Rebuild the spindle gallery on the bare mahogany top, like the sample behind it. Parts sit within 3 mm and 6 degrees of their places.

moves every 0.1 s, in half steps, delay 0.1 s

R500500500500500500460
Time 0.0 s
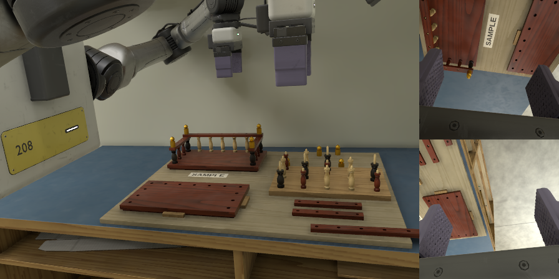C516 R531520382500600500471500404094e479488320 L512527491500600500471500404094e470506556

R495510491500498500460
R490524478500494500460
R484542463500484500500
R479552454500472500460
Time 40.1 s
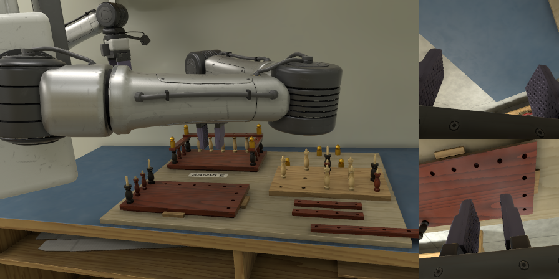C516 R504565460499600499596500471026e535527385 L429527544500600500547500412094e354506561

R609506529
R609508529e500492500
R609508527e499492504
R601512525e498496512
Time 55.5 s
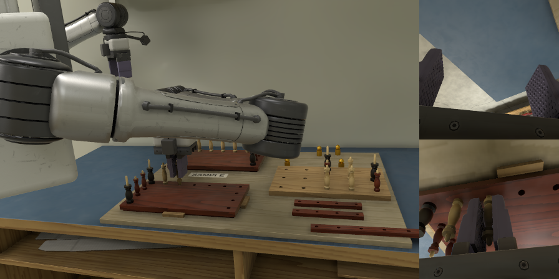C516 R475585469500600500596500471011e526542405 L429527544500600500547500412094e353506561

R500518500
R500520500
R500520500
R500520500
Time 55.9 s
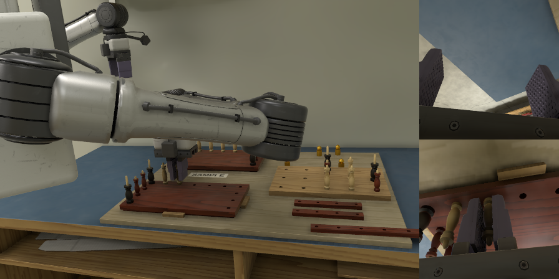C516 R475587469500600499596500471011e526543405 L429527544500600500547500412094e353506561

hold
hold
R500510500
R500504500500500500510
R500502500500500500508
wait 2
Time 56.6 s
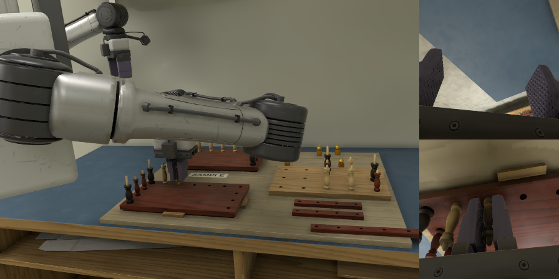C516 R475587469500600500596500471014e526543405 L429527544500600500547500412094e353506561

hold
hold
R500496500
R500480500
R500460500
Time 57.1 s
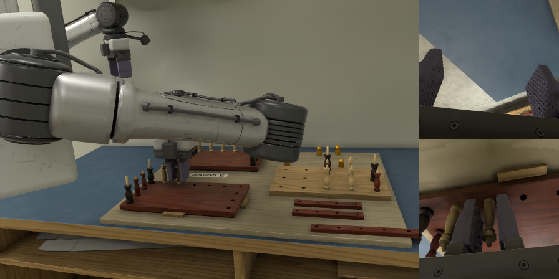C516 R475586469500600499596500471019e526543405 L429527544500600500547500412094e354506561

R502432500e509454508
R504412499500500498507
R517408497
R532422493500500500500
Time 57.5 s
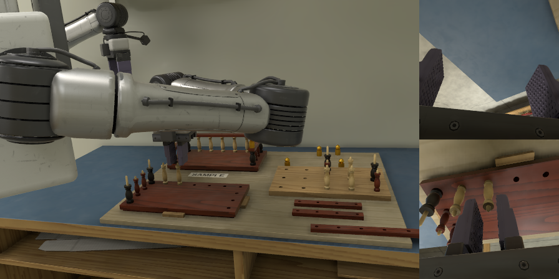C516 R476571468501600500596499471020e528532406 L429527544500600500547500412094e353506561

R557454485
R579484479
R595500476
R602504475
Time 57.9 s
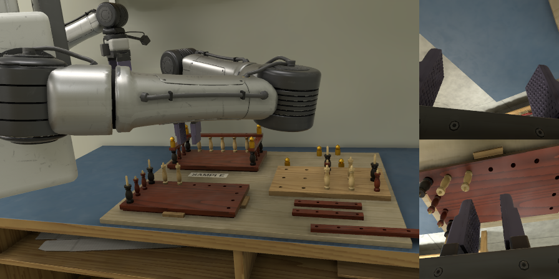C516 R489563465500600500596500471026e533528395 L429527544500600500547500412094e353506561

R604508475
R602508475
R602506475
R604506475
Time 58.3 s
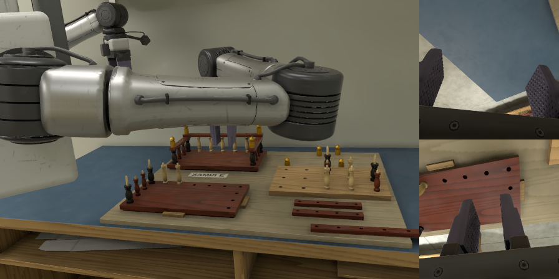C516 R510564460500600500596500471026e535528381 L429527544500600500547500412094e353506561

R604508475
R604506475
R602506475
R604506475
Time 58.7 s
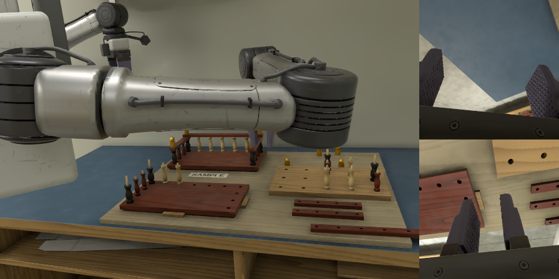C516 R532565455500600500596500471026e536528373 L429527544500600500547500412094e353506561

R604506475
R601508477e501490484
R589516478
R572526482
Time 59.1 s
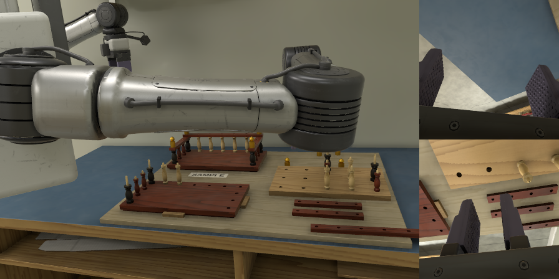C516 R553567450500600500596500471026e536527370 L429527544500600500547500412094e354506561

R540538489
R515540496
R502528502
hold
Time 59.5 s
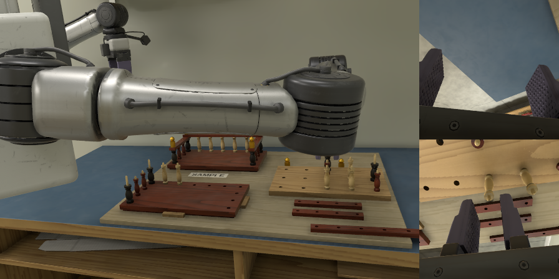C516 R561574447500600500596500471026e536530370 L429527544500600500547500412094e354506561

hold
hold
R500514498
R500530498
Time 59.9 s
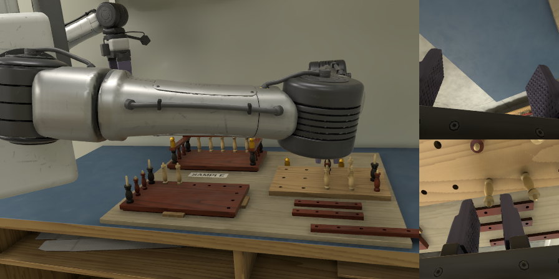C516 R561575448500600500596500471026e536531370 L429527544500600500547500412094e354506561

R500548498
R498554500
R498546500
R500530500
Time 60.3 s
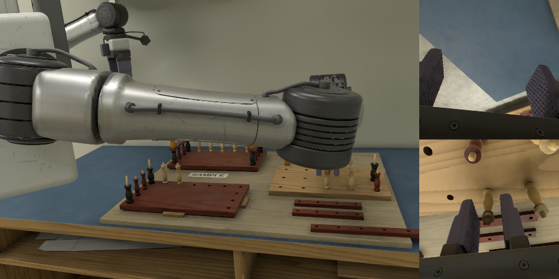C516 R561585447500600500596500471026e535536370 L429527544500600500547500412094e354506561

R502514500
hold
hold
R498500500500500500474
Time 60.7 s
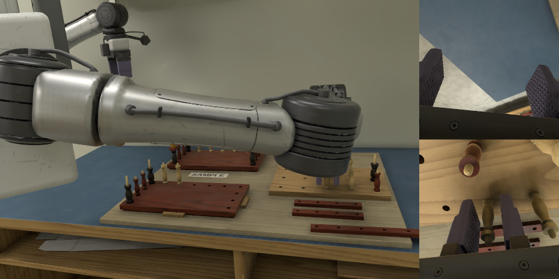C516 R561587447500600500596500471026e535536370 L429527544500600500547500412094e354506561

hold
R500500500
hold
hold
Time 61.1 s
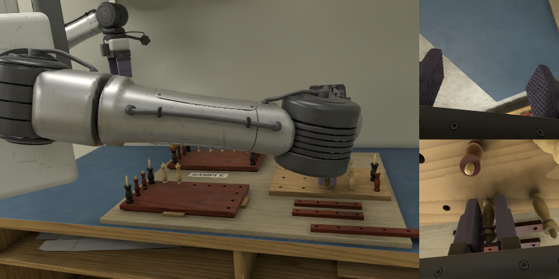C516 R561587447500600500596500471012e535536370 L429527544500600500547500412094e354506561

hold
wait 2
R500484500
R498468502
R493456503
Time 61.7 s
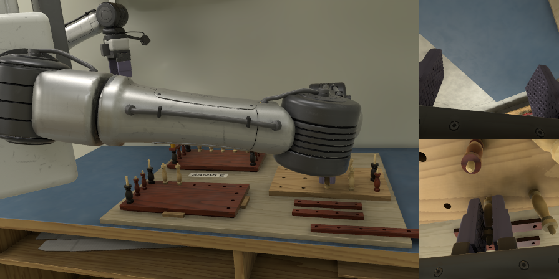C516 R561584447500600500596500471011e535535370 L429527544500600500547500412094e354506561

R483456505e504476499
R452462510e503480494
R420472519e502488500
R399482523
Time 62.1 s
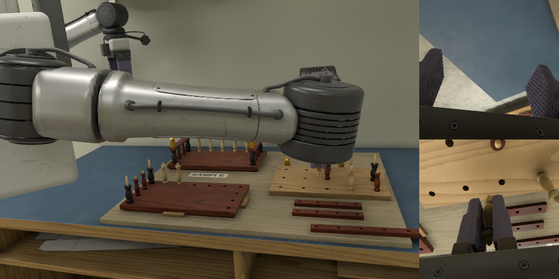C516 R552576450501600500596499471011e535531370 L430527544500600500547500412094e354506561

R390486526
R388490528
R388492528
R388496528
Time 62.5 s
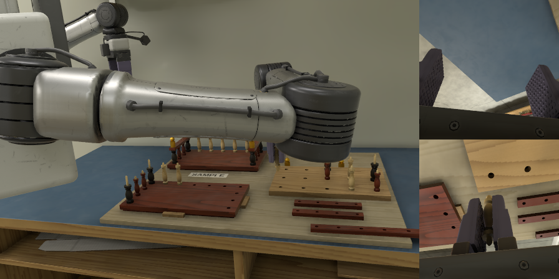C516 R529574455501600500596499471011e535532374 L429527544500600500547500412094e354506561

R388496528
R390498526e493506554
R390498526e492502558
R390502526
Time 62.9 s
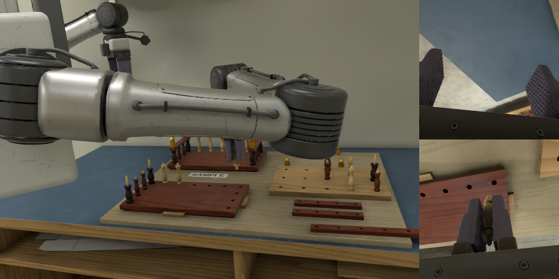C516 R506573461501600500596499471011e534534385 L429527544500600500547500412094e354506561

R392506526
R407514523
R430522517
R462532508
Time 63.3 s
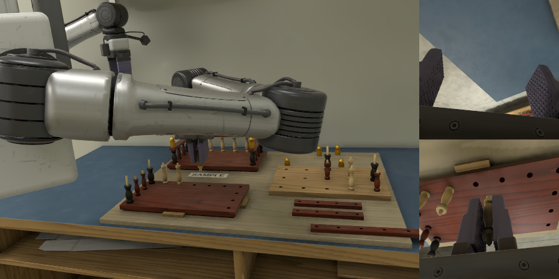C516 R486576465501600500596499471011e530537397 L429527544500600500547500412094e354506561

R488534502
R500522500
hold
hold
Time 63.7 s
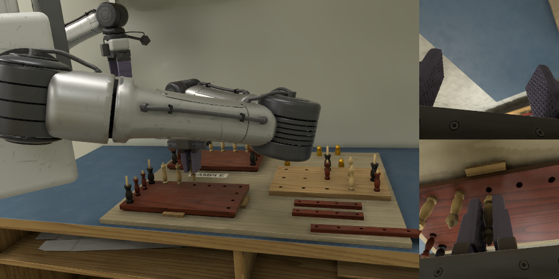C516 R484581466500600500596500471011e529540398 L429527544500600500547500412094e354506561

hold
R502508500
R502514500
R500518502
R500516502
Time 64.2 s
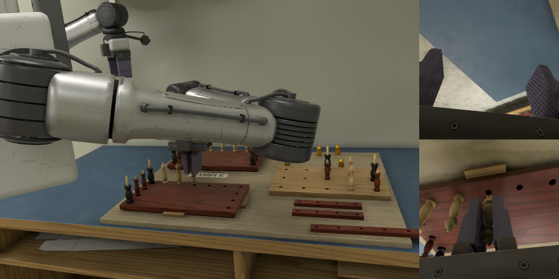C516 R485583466500600500596500471011e529542398 L429527544500600500547500412094e354506561

R500516500
R500516498
R500518500
R500518500
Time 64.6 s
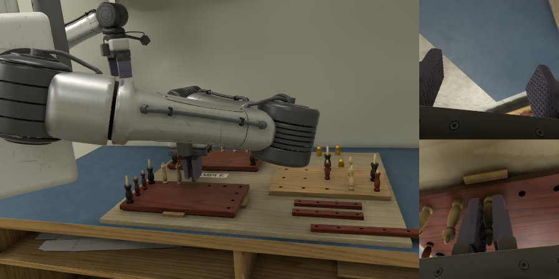C516 R485585466500600500596500471011e529543397 L429527544500600500547500412094e353506561

R500518500
R500516500
hold
hold
R500508500
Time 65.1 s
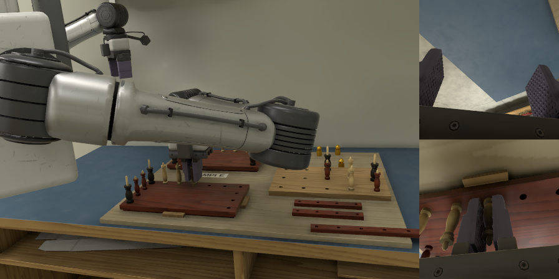C516 R485586466500600500596500471011e529544397 L429527544500600500547500412094e353506561

R500502500500500500510
R500502500500500500508
hold
hold
R500496500
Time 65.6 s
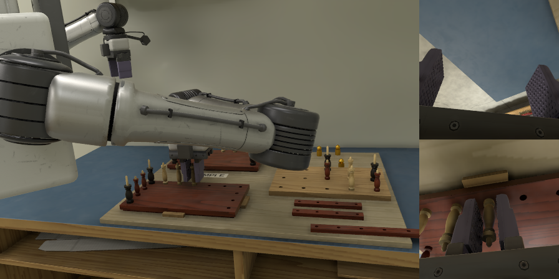C516 R485587466500600500596500471019e529544397 L429527544500600500547500412094e354506561

R500480500
R500460500
R500434500
R504418499500500500507
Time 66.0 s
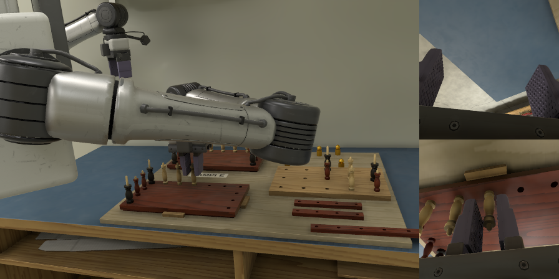C516 R485579466500600500596500471019e529540398 L429527544500600500547500412094e354506561

R523420494
R547434488
R572452482
R589468478
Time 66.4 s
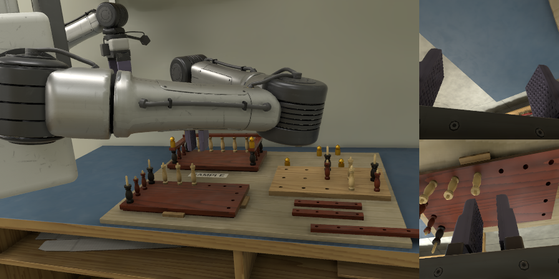C516 R493565464500600500596500471019e533531393 L429527544500600500547500412094e353506561

R599482476
R604488475
R604494473e510484443
R602498473
